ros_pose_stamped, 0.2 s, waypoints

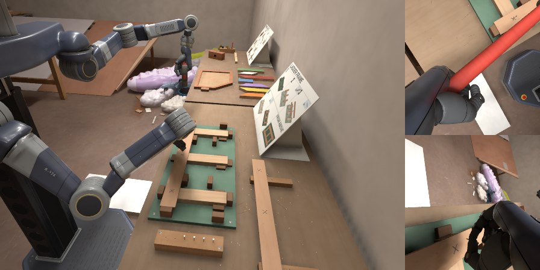R 481 79 65, 27 33 -91, -66 74 8, 0, tips 17 40 106, 20 51 108, 6 44 67, -10 42 59, -22 41 54. L 379 474 200, -73 -25 -64, -68 10 73, 0, tips 34 -65 102, 20 -42 64, 6 -40 64, -10 -37 60, -22 -34 57. Base. Camera 616 -606 573, -7 83 -55, 99 10 3
right_pose: {position: {x: 0.4806, y: 0.0789, z: 0.0650}, orientation: {x: -0.340, y: 0.915, z: 0.112, w: 0.187}}
right_gripper: {position: 0.0000}
right_thumb: {thumb_x: 0.0172, thumb_y: 0.0400, thumb_z: 0.1058}
right_index: {index_x: 0.0195, index_y: 0.0515, index_z: 0.1078}
right_middle: {middle_x: 0.0063, middle_y: 0.0442, middle_z: 0.0668}
right_ring: {ring_x: -0.0102, ring_y: 0.0415, ring_z: 0.0594}
right_little: {little_x: -0.0219, little_y: 0.0409, little_z: 0.0538}
left_pose: {position: {x: 0.3792, y: 0.4737, z: 0.1999}, orientation: {x: 0.642, y: -0.639, z: -0.188, w: 0.380}}
left_gripper: {position: 0.0000}
left_thumb: {thumb_x: 0.0344, thumb_y: -0.0649, thumb_z: 0.1025}
left_index: {index_x: 0.0202, index_y: -0.0421, index_z: 0.0637}
left_middle: {middle_x: 0.0058, middle_y: -0.0405, middle_z: 0.0642}
left_ring: {ring_x: -0.0099, ring_y: -0.0368, ring_z: 0.0601}
left_little: {little_x: -0.0222, little_y: -0.0342, little_z: 0.0574}
base: {forward: 0.0000, left: 0.0000, turn_left: 0.000}

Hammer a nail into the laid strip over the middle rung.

right_pose: {position: {x: 0.4808, y: 0.0764, z: 0.0685}, orientation: {x: -0.313, y: 0.906, z: 0.131, w: 0.253}}
right_thumb: {thumb_x: 0.0175, thumb_y: 0.0434, thumb_z: 0.1041}
right_index: {index_x: 0.0196, index_y: 0.0470, index_z: 0.1050}
right_middle: {middle_x: 0.0063, middle_y: 0.0442, middle_z: 0.0670}
right_ring: {ring_x: -0.0106, ring_y: 0.0419, ring_z: 0.0586}
right_little: {little_x: -0.0216, little_y: 0.0409, little_z: 0.0539}
left_pose: {position: {x: 0.3796, y: 0.4735, z: 0.2006}, orientation: {x: 0.640, y: -0.642, z: -0.180, w: 0.382}}
left_thumb: {thumb_x: 0.0342, thumb_y: -0.0660, thumb_z: 0.1016}
left_index: {index_x: 0.0204, index_y: -0.0430, index_z: 0.0606}
left_middle: {middle_x: 0.0061, middle_y: -0.0415, middle_z: 0.0622}
left_ring: {ring_x: -0.0106, ring_y: -0.0434, ring_z: 0.0518}
left_little: {little_x: -0.0231, little_y: -0.0403, little_z: 0.0475}
base: {forward: -0.0001, left: 0.0000, turn_left: 0.000}
